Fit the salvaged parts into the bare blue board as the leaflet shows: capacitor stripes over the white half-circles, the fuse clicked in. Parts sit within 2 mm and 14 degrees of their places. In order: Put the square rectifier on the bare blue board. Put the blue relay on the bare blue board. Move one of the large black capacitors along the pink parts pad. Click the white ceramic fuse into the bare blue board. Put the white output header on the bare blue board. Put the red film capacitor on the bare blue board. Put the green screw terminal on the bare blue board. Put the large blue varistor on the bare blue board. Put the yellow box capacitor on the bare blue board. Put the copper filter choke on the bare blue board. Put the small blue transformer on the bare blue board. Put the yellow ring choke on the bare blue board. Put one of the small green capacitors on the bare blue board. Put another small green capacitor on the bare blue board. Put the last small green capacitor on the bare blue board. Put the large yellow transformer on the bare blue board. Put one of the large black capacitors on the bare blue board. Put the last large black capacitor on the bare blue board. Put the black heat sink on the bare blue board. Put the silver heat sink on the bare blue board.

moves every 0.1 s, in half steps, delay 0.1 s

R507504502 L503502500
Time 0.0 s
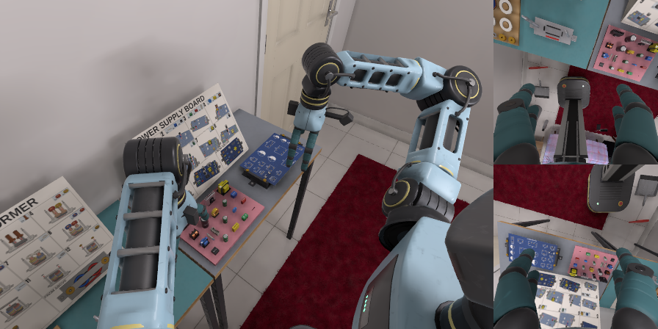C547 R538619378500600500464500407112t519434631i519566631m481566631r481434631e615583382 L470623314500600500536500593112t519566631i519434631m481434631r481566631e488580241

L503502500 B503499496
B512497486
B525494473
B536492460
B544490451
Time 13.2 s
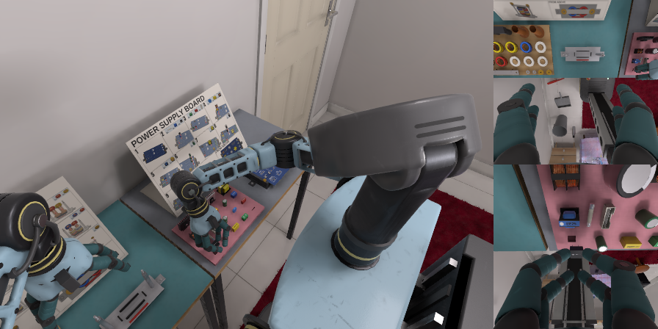C547 R482685345533591474561500580015t519485631i519517631m481510630r481490630e532637393 L433623290500600500561500579112t519566631i519434631m481434631r481566631e444593219

R538482608
R542492621
R543498625
R543500628
R543502628501498499500
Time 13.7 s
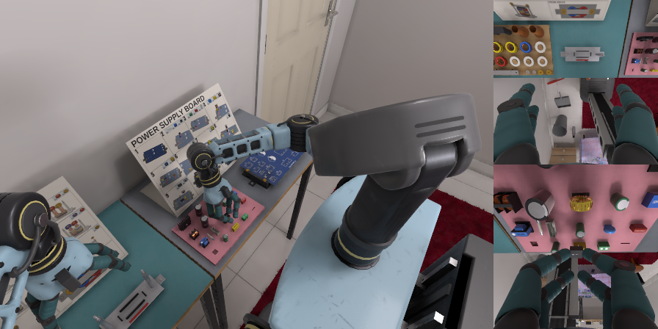C547 R490682368533591474561501580015t519485631i519517631m481510630r481490630e544631404 L433623291500600500561500579112t519566631i519434631m481434631r481566631e444593219

R543502628
R545502627
R543502628
R543502628501498499500
R543502628
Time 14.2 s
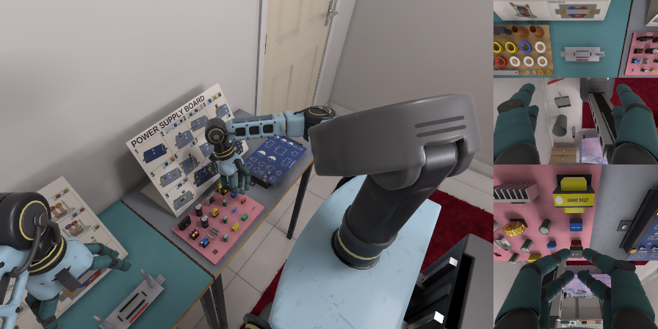C547 R499682395533591474560501580015t519485631i519517631m481510630r481490630e556628410 L433623291500600500561500579112t519566631i519434631m481434631r481566631e444593219

R543502628
R545502627
R543502625
R541504617
R537508607503498500500
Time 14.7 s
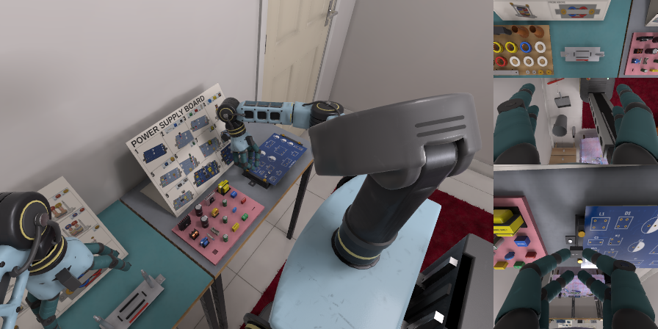C547 R508682422534590474560501580015t519485631i519517631m481510630r481490630e561625412 L433623291500600500561500579112t519566631i519434631m481434631r481566631e444593219

R531516590
R524524571
R516532546
R509534527
R505526511
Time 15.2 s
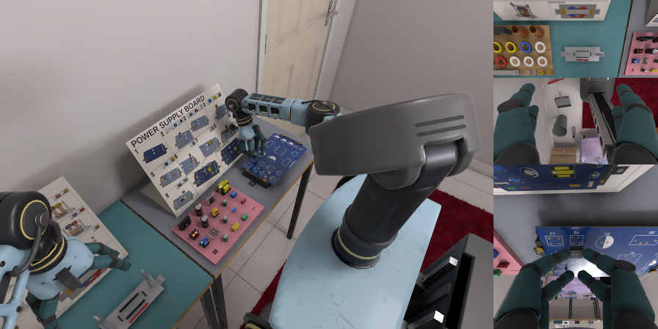C547 R513686438534590474559500580015t519485631i519517631m481510630r481490630e558624411 L433623291500600500561500579112t519566631i519434631m481434631r481566631e444593219

hold
hold
hold
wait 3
R499500499
R497500497
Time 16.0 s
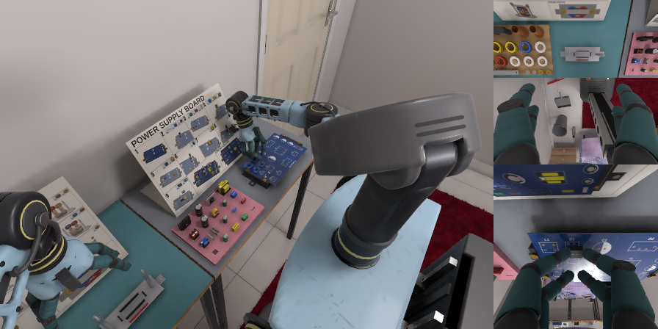C547 R513688439534591475559500581015t519485631i519517631m481510630r481490630e557625410 L433623291500600500561500579112t519566631i519434631m481434631r481566631e444593219

hold
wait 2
R503502497
R500502494499500499500
R500504492
hold
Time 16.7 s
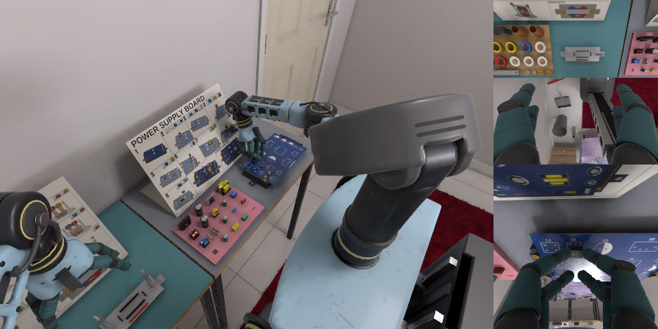C547 R513688439534591475559500581015t519485631i519517631m481510630r481490630e557625410 L433623291500600500561500579112t519566631i519434631m481434631r481566631e444593219

R500504494
R501506496
R501508499
R501510499
R501510499
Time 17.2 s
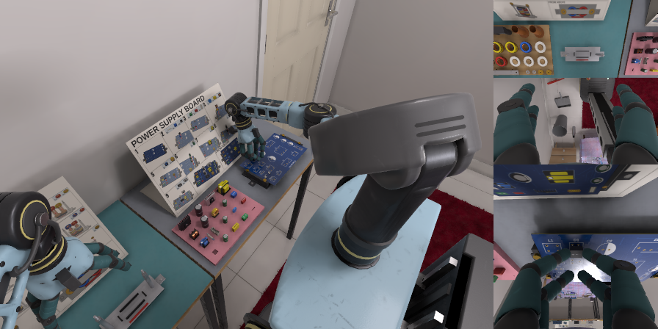C547 R513689438535590475559500581015t519485631i519517631m481510630r481490630e556626410 L433623291500600500561500579112t519566631i519434631m481434631r481566631e444593219

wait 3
Rt500501500i500498500
Rt500499500i500499500
Rt500498500i500502500m500502500r500498500
Rt500497500i500503500m500504500r500496500
hold
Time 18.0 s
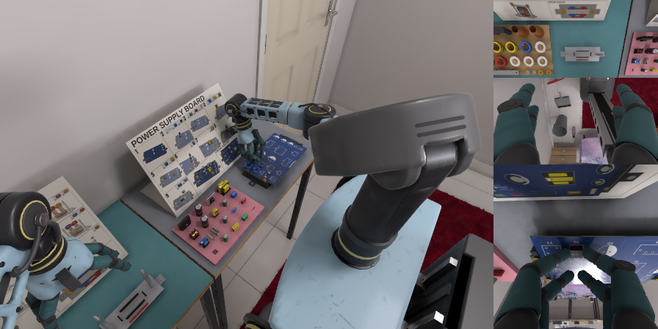C547 R513690438535590475559500581017t518484631i519517631m481510630r481490630e556626410 L433623291500600500561500579112t519566631i519434631m481434631r481566631e444593219

Rt500498500m500502500r500498500
Ri500502500
Ri500502500
R501492499t500499500
R501476496
R496462482t500497500i500501500m500505500r500495500
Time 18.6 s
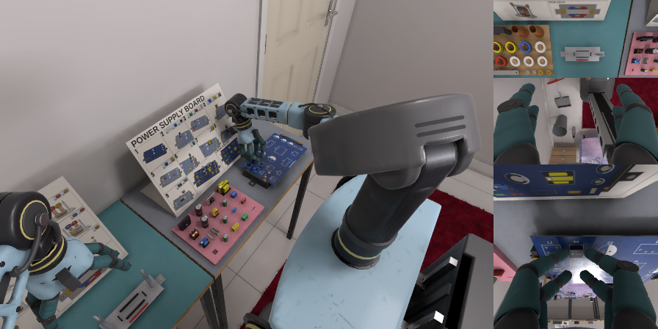C547 R513690438535590475559500581022t518482631i519521631m481514630r481486630e556626410 L433623291500600500561500579112t519566631i519434631m481434631r481566631e444593219

R486454460m500506501r500494501
R474460430m500506501r500494501
R462474406499502501500m500504501r500496501
R455488388
R452496379
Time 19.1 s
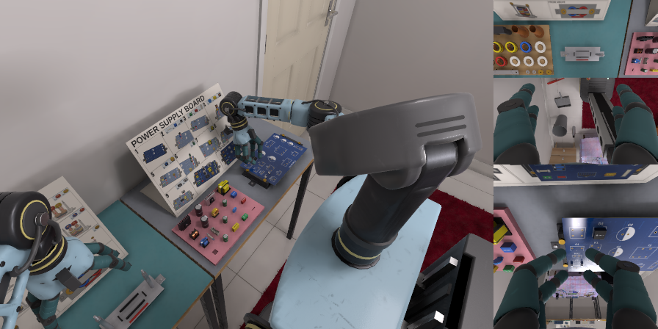C547 R508682427534591475559500581026t518479631i519521631m481520631r481480631e559624411 L433623291500600500561500579112t519566631i519434631m481434631r481566631e444593219

R452500379499502501500
R454502386
R459506398
R465514412
R474520433
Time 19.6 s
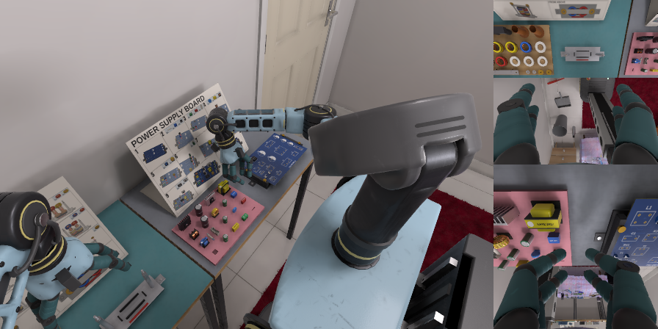C547 R498682403534591475560500580026t518479631i519521631m481520631r481480631e556627410 L433623291500600500561500579112t519566631i519434631m481434631r481566631e444593219

R484526454
R492526474500502500500
hold
hold
hold
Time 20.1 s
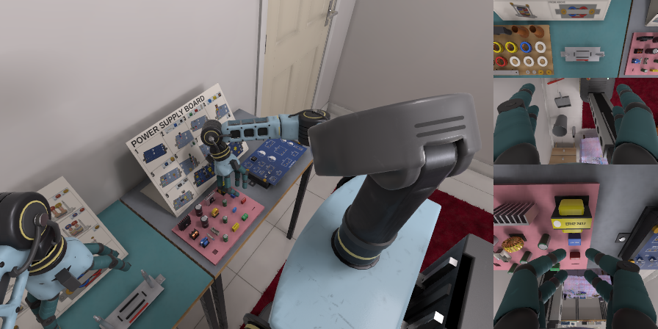C547 R495686396534591475561500580026t518479631i519521631m481520631r481480631e552629408 L433623291500600500561500579112t519566631i519434631m481434631r481566631e444593219

R501502499
hold
R501504499
R501514499
R499528499
R499534499
R500534500
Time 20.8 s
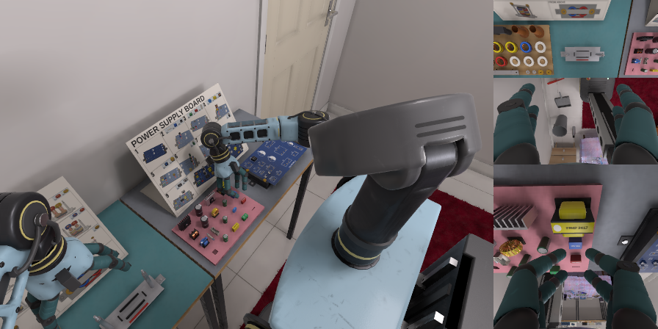C547 R494689395534591475561500580026t518479631i519521631m481520631r481480631e552630408 L433623291500600500561500579112t519566631i519434631m481434631r481566631e444593219

R501526499
R503518500
hold
R501504499
hold
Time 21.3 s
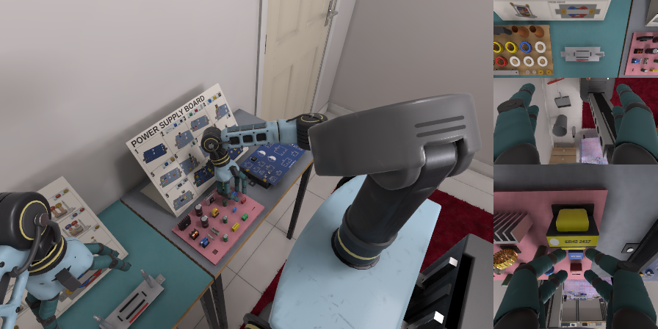C547 R494693395534591475561500580026t518479631i519521631m481520631r481480631e551632407 L433623291500600500561500579112t519566631i519434631m481434631r481566631e444593219

Rt500504500i500496500m500495500r500505500
hold
Rt500504500i500496500m500495500r500505500
Rt500504500i500496500m500496500r500504500
Rt500499500i500499500m500499500r500501500
Rt500503499i500494498m500494498r500506498
Rt500507497i500487495m500489495r500511495
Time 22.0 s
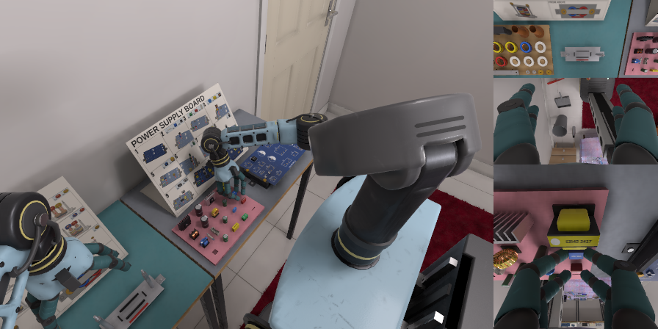C547 R494693395533591475561500580019t518483631i519518631m481515631r481485631e551632407 L433623291500600500561500579112t519566631i519434631m481434631r481566631e444593219

Rt500510496i500484494m500486494r500514494
R503498500
R503494500t500510496i500485494m500493497r500507497
R503488500t500510497
R501482499
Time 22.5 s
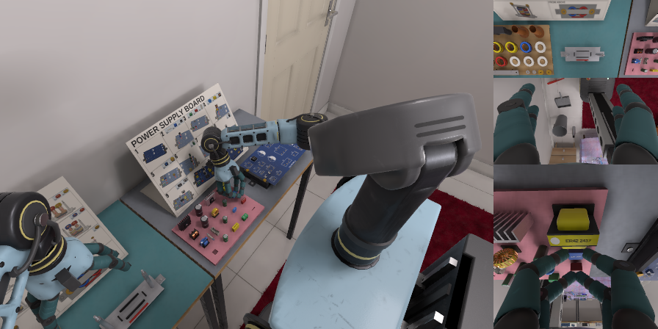C547 R494693395533591475561500580016t518484630i519516630m481506627r481494627e552632407 L433623291500600500561500579112t519566631i519434631m481434631r481566631e444593219

R501482499
hold
R503496500
hold
hold
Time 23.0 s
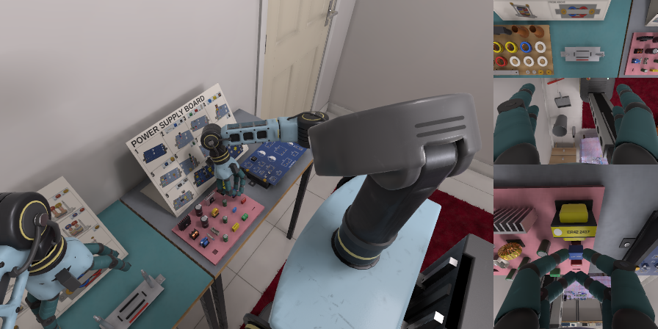C547 R494689395533591475561500580016t518484630i519516630m481506627r481494627e552631407 L433623291500600500561500579112t519566631i519434631m481434631r481566631e444593219

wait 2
R504484501
R507468507
R521456524
R535456544
R553466572
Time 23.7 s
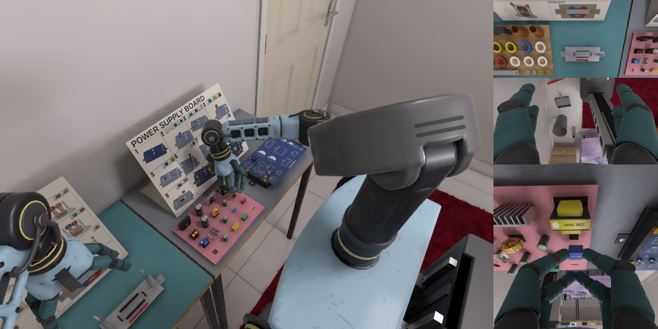C547 R495685397533591475561500580016t518484630i519516630m481506627r481494627e553629408 L433623291500600500561500579112t519566631i519434631m481434631r481566631e444593219

R566482592
R575494603
R578500606
R576502602501498499500
R571506593
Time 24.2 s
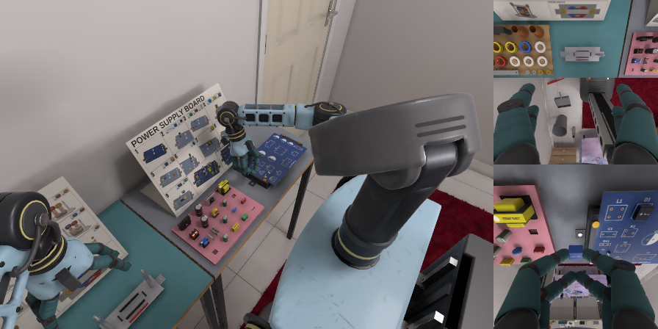C547 R508681415533591474561500579016t518484630i519516630m481506627r481494627e564625412 L433623291500600500561500579112t519566631i519434631m481434631r481566631e444593219

R560516579
R546528562
R530536540
R519536523
R510526510
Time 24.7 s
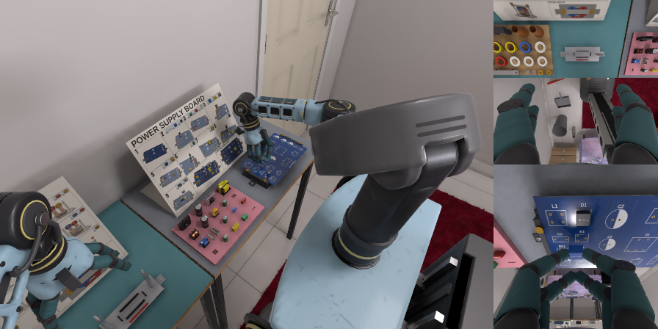C547 R520685431534591475560500580016t518484630i519516630m481506627r481494627e570625413 L433623291500600500561500579112t519566631i519434631m481434631r481566631e444593219

hold
hold
hold
hold
hold
R500502497503498500500
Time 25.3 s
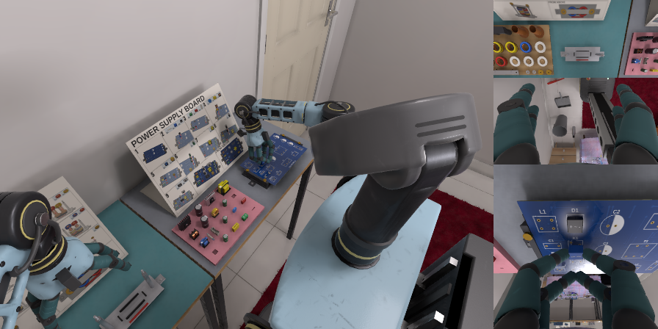C547 R521688432534591475560499580016t518484630i519516630m481506627r481494627e570626412 L433623291500600500561500579112t519566631i519434631m481434631r481566631e444593219

hold
R500504497
R500506497
R501508499
R501508499
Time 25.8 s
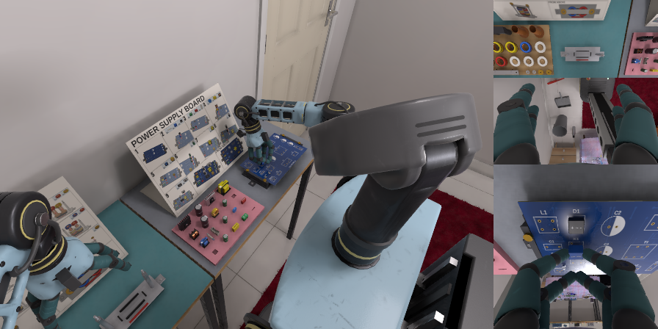C547 R520688432534591477559498581016t518484630i519516630m481506627r481494627e570626412 L433623291500600500561500579112t519566631i519434631m481434631r481566631e444593219

R501510499
R501508499
hold
hold
hold
Rt500507498i500488496m500495498r500505498
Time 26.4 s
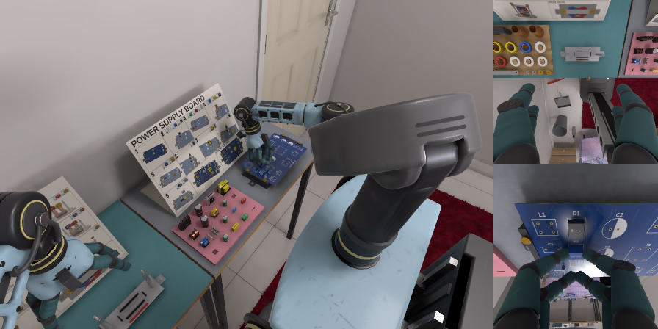C547 R520690432534591477559498580016t518484630i519516630m481506627r481494627e570626412 L433623291500600500561500579112t519566631i519434631m481434631r481566631e444593219

Rt500502499i500496499m500498499r500502499
Rt500499500i500501500m500501500r500499500
Rt500497500i500503500m500503500r500497500
hold
hold
R501498499m500505501r500495501
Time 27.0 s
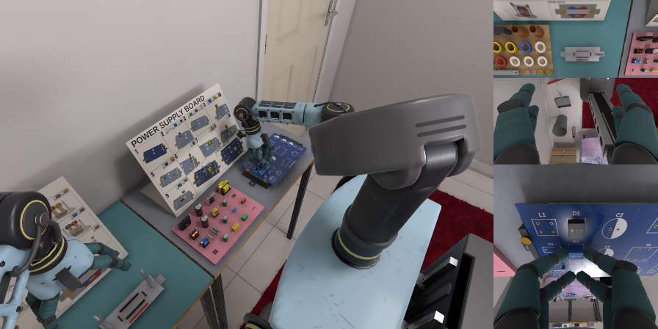C547 R520690432534591477559498580021t518482631i519519631m481508628r481492628e570626412 L433623291500600500561500579112t519566631i519434631m481434631r481566631e444593219

R499484496m500507502r500493502
R496466490t500496500i500503500m500511502r500489502
R483456471m500510502r500490502
R468454453m500508502r500492502e489482503
R449464427e475488500
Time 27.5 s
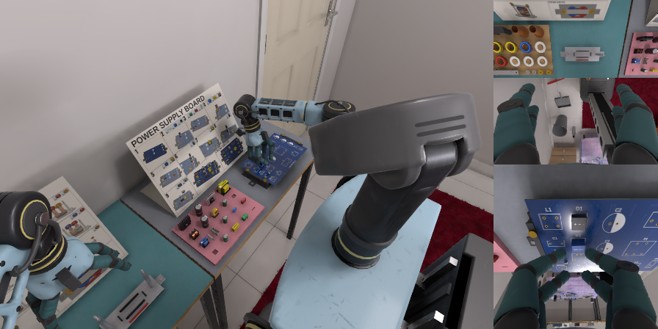C547 R519685431534591477559498580027t518478631i519521631m481518630r481482630e570625413 L433623291500600500561500579112t519566631i519434631m481434631r481566631e444593219

R435476407e463494497
R428488394497502500500i500501500e449502494
R424494390e439492492
R423496388
R421496387
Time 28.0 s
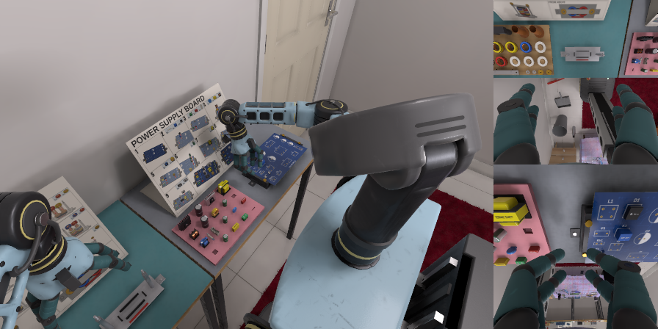C547 R506680412534591476560498580029t518477631i519523631m481522631r481478631e563624412 L433623291500600500561500579112t519566631i519434631m481434631r481566631e444593219

R423496388
R423496388
R423496388
R425496389497502503500
R428496394
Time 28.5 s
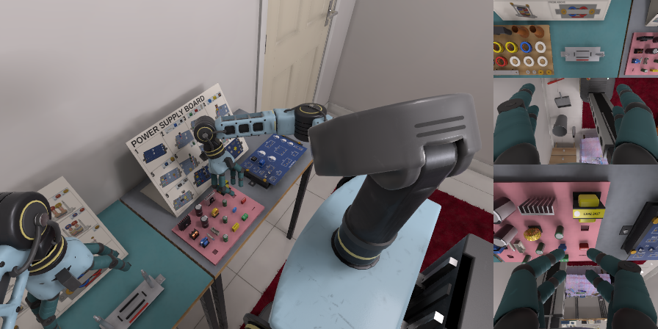C547 R489679389534591476560499580030t518477631i519523631m481523631r481478631e547625407 L433623291500600500561500579112t519566631i519434631m481434631r481566631e444593219

R435498404
R445500417
R454506430
R467512449
R477518464
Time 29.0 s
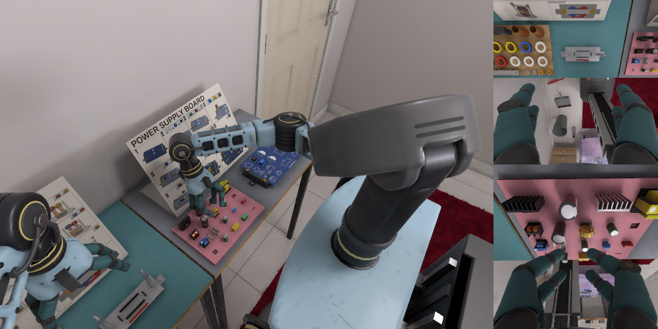C547 R475678370534591475560500580030t518477631i519523631m481523631r481478631e532626398 L433623290500600500561500579112t519566631i519434631m481434631r481566631e444593219

R488516481
hold
R501504499
R503502500500500500500
hold
hold
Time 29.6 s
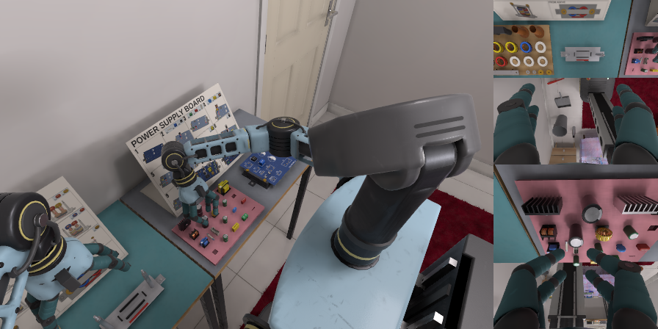C547 R472681365533591475560500580030t518477631i519523631m481523631r481478631e529627395 L433623291500600500561500579112t519566631i519434631m481434631r481566631e444593219

hold
hold
hold
R504500501
hold
hold
R504502501
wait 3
R503516500
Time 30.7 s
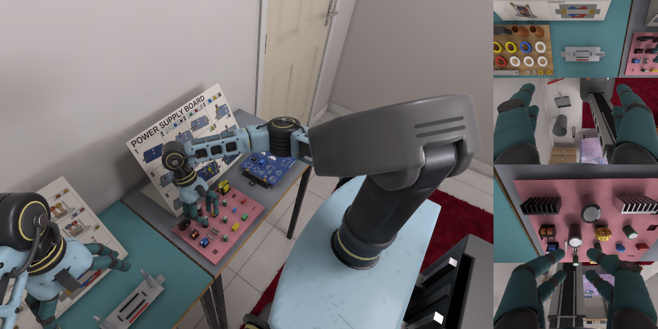C547 R472681365534591475560500580030t518477631i519523631m481523631r481478631e529627395 L433623291500600500561500579112t519566631i519434631m481434631r481566631e444593219

R501530499
R501536499
R501534499
R503526500
R503518500
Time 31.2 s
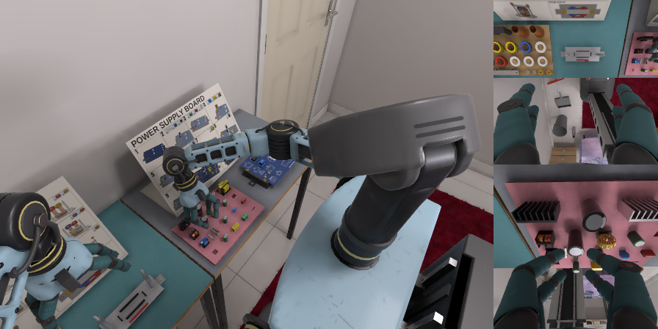C547 R472686365534591475560500580030t518477631i519523631m481523631r481478631e529629394 L433623291500600500561500579112t519566631i519434631m481434631r481566631e444593219

hold
hold
hold
Rt500504500i500496500m500495500r500505500
hold
Ri500496500m500495500r500505500
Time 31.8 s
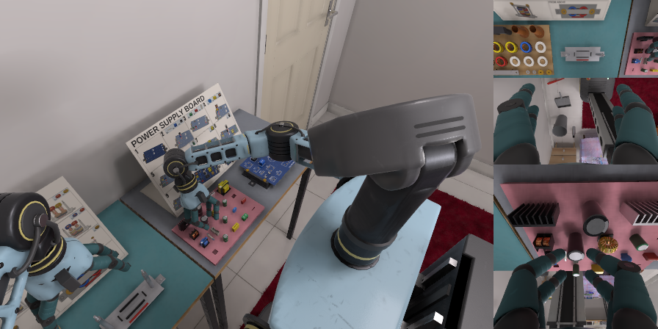C547 R472688365534591475560500580026t518479631i519522631m481521631r481479631e529630393 L433623291500600500561500579112t519566631i519434631m481434631r481566631e444593219

Rt500504500i500496500m500495500r500505500
Rt500501500i500496500
Rt500502499i500495498m500495498r500505498
Rt500506498i500489496m500490496r500510496
Rt500510497i500484494m500486494r500514494
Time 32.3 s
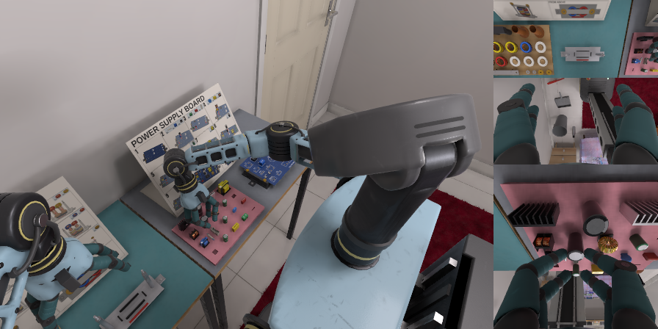C547 R472687365534591475560500580021t518481631i519519631m481514630r481486630e529630393 L433623291500600500561500579112t519566631i519434631m481434631r481566631e444593219

R503498500t500510497i500486495m500489495r500511495
R503494500t500511497i500484495m500492497r500508497
R503488500
R503482500i500484494
R503482500
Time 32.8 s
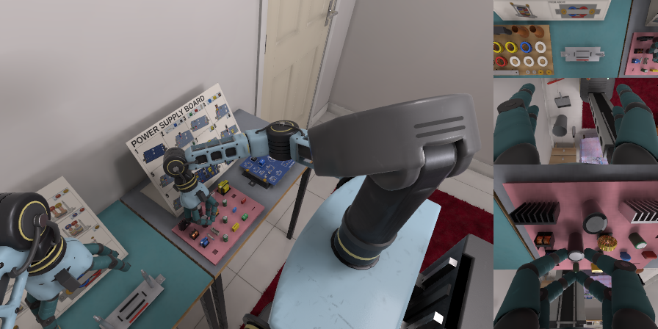C547 R472686365534591475560500580019t518483631i519518631m481506628r481494628e529629394 L433623291500600500561500579112t519566631i519434631m481434631r481566631e444593219

hold
hold
hold
hold
R504484501
R507468507
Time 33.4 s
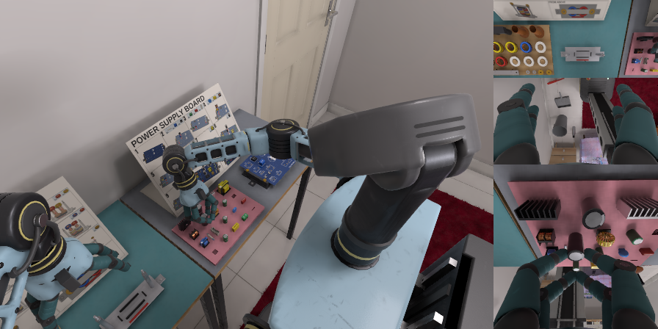C547 R472684365534591475560500580019t518483631i519518631m481506628r481494628e529628394 L433623291500600500561500579112t519566631i519434631m481434631r481566631e444593219

R518456522
R533456540
R551468564e547470546
R564480583e561466552
R572492594e573468552
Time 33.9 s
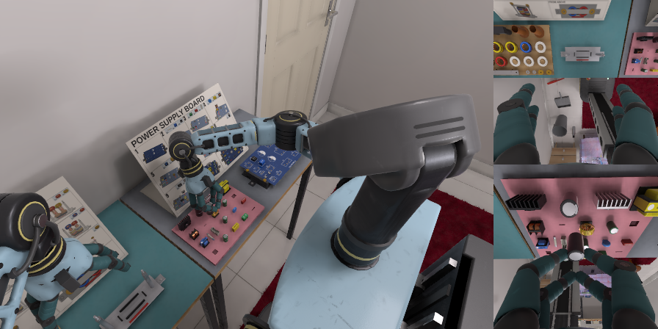C547 R478676372533591475560500580019t518483631i519518631m481506628r481494628e534625399 L433623290500600500561500579112t519566631i519434631m481434631r481566631e444593219

R575500597499500499500e574480545
R572510592
R564520580
R549534562499500499500
R535546542
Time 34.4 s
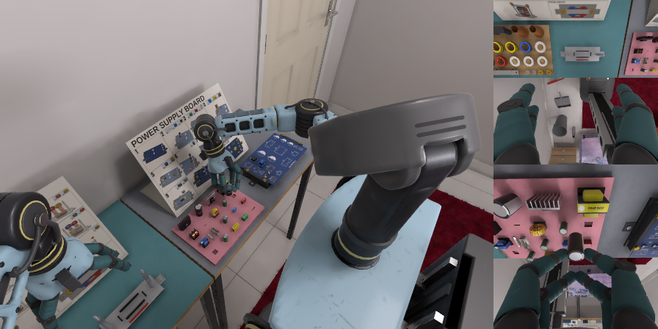C547 R492677391533591474561501580019t518483631i519518631m481506628r481494628e549621409 L433623291500600500561500579112t519566631i519434631m481434631r481566631e444593219

R519548523
R510544510
R504528501
R501514499
hold
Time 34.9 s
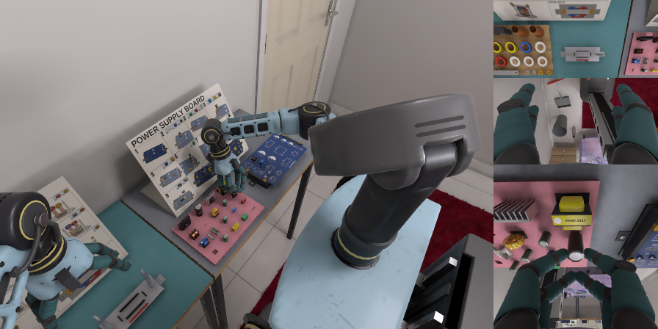C547 R495685395534590474560501580019t518483631i519518631m481506628r481494628e552624409 L433623291500600500561500579112t519566631i519434631m481434631r481566631e444593219

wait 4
R501502499
hold
hold
hold
R499502499500498500500
hold
R500504500
R501506499
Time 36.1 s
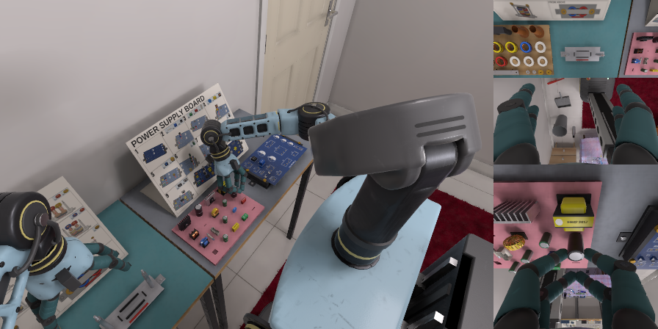C547 R494686395534590474560501580019t518483631i519518631m481506628r481494628e552625409 L433623291500600500561500579112t519566631i519434631m481434631r481566631e444593219

R503508500
R501510499
R503510500
R501508499
hold
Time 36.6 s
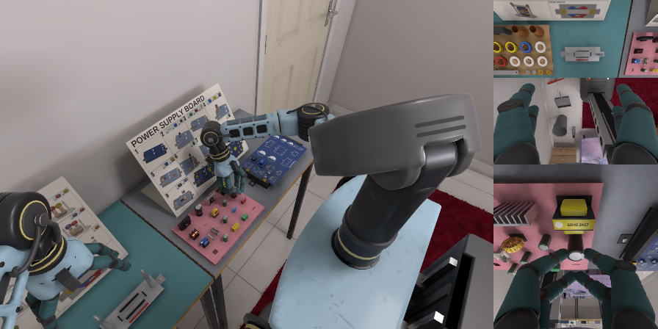C547 R494687395534590474560500580019t518483631i519518631m481506628r481494628e551625409 L433623291500600500561500579112t519566631i519434631m481434631r481566631e444593219

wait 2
Rt500505498i500492497m500497498r500503498
Rt500501500i500501500m500499500r500499500
Rt500498500i500502500m500502500r500498500
R503502500t500496500i500504500m500504500r500496500
Rt500493500i500506500m500512501r500489501
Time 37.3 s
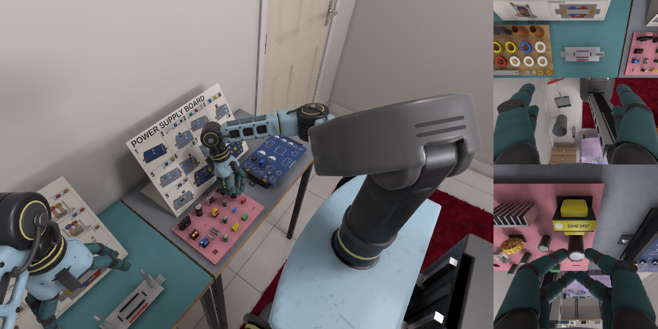C547 R494687395534590474560501580022t518482631i519520631m481507628r481492628e551625409 L433623291500600500561500579112t519566631i519434631m481434631r481566631e444593219

Rt500494500i500506500m500513502r500487502
Rt500498500i500502500m500512503r500488503
Rm500508502
R501492499r500495501
R500474497
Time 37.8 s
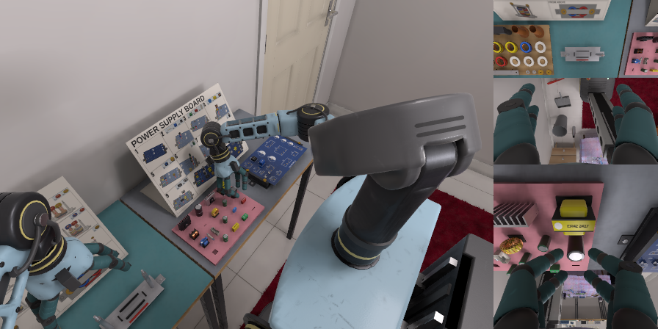C547 R494688395534590474560501580033t518476631i519525631m481521630r481479630e551625409 L433623291500600500561500579112t519566631i519434631m481434631r481566631e444593219

R496458487501490501500t500501500i500497500m500498500r500502500
R491450467501470504500t500505499i500492498m500492498r500509498
R484454449503450506500t500501500i500497500m500498500r500502500
R477468436504432507500t500505499i500492498m500493498r500507498e452470485
R476484435503422509500t500501500i500498500m500499500r500501500e449466482
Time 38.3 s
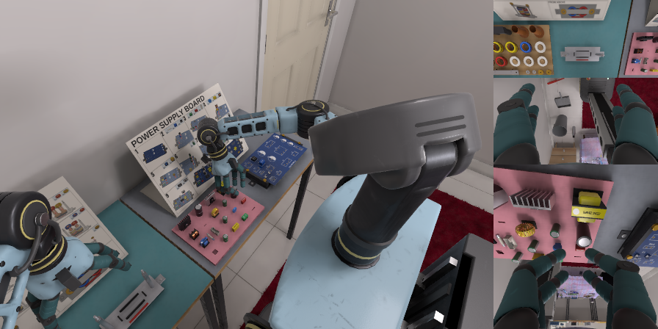C547 R493680391535591480548501588025t518479630i519520630m481518630r481482630e550622409 L433623291500600500561500579112t519566631i519434631m481434631r481566631e444593219

R476496435503418509500t500505499i500492498m500493498r500507498
R477500439501418510500t500499501i500503501m500504502r500496502
R477502439500418511500
R475502440497418511500
R474502442497416511500
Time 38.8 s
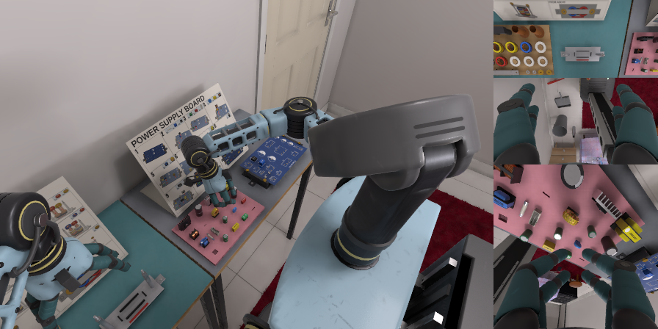C547 R487678378534594503492500600021t518481631i519518630m481518630r481482631e539618404 L433623291500600500561500579112t519566631i519434631m481434631r481566631e444593219

R471504439497416511500r500499500
R470508434496418510500
R470518434494424508500
R471532442493434507500
R479542456494452506500
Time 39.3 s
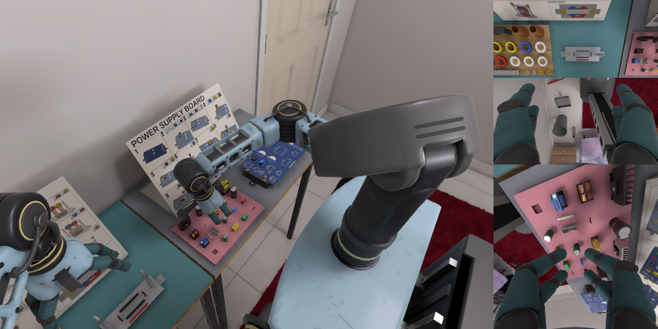C547 R480679365521596517437500578024t518480631i519520631m481520631r481480631e531617399 L433623290500600500561500579112t519566631i519434631m481434631r481566631e444593219

R489544474
R497536489
R501522496499496501500
hold
hold
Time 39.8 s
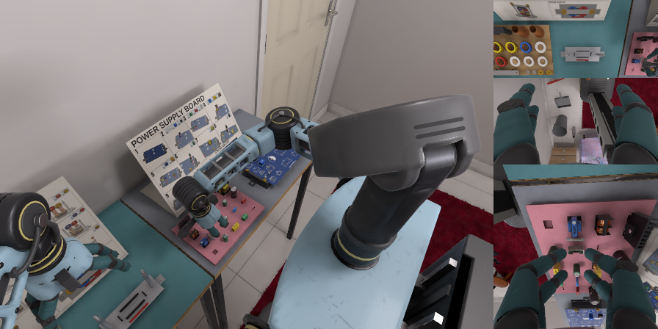C547 R477686360515597519422500562024t518480631i519520631m481520631r481480631e528621396 L433623291500600500561500579112t519566631i519434631m481434631r481566631e444593219

hold
R501516499501506501500
R501528499501510501500
R501536499
R503534500
